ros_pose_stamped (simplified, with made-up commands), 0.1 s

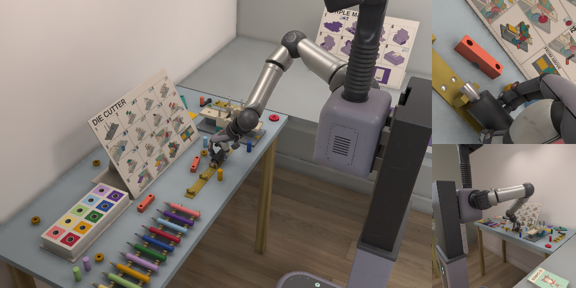R 473 -49 23, 0 0 -100, 100 1 0, 26, tips 13 19 105, 20 58 106, 5 58 106, -8 34 56. Base. Camera -120 1081 1007, 38 -71 -59, -88 -47 0
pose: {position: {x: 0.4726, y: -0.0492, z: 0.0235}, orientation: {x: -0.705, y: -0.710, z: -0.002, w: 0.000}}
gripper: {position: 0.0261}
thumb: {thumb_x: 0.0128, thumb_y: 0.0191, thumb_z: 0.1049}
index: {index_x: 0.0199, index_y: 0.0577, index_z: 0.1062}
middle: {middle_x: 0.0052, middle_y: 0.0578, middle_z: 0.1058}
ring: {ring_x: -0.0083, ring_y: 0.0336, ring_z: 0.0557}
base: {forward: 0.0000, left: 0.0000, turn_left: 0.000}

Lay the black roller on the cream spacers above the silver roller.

pose: {position: {x: 0.4720, y: -0.0492, z: 0.0235}, orientation: {x: -0.705, y: -0.710, z: -0.002, w: 0.000}}
gripper: {position: 0.0093}
thumb: {thumb_x: 0.0138, thumb_y: 0.0371, thumb_z: 0.0999}
index: {index_x: 0.0189, index_y: 0.0477, index_z: 0.1032}
middle: {middle_x: 0.0052, middle_y: 0.0508, middle_z: 0.1028}
ring: {ring_x: -0.0083, ring_y: 0.0336, ring_z: 0.0536}
base: {forward: 0.0002, left: 0.0002, turn_left: 0.000}
